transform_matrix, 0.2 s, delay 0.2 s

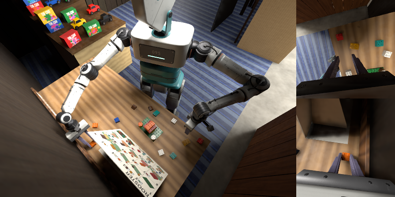R 652 -275 23, 16 40 -90, 93 -38 -1, 33. L 378 300 83, 0 0 -100, 89 -46 0, 51. Base. Camera 749 195 938, -50 -22 -84, -34 94 -4
right matrix: 0.343 0.926 0.160 0.652 0.833 -0.378 0.404 -0.275 0.435 -0.005 -0.900 0.023; gripper: 0.033
left matrix: 0.456 0.890 0.002 0.378 0.890 -0.456 -0.003 0.300 -0.001 0.003 -1.000 0.083; gripper: 0.051
base: 0.000 0.000 0.000

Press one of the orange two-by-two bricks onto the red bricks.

right matrix: 0.344 0.925 0.161 0.653 0.832 -0.380 0.405 -0.275 0.436 -0.005 -0.900 0.025; gripper: 0.000
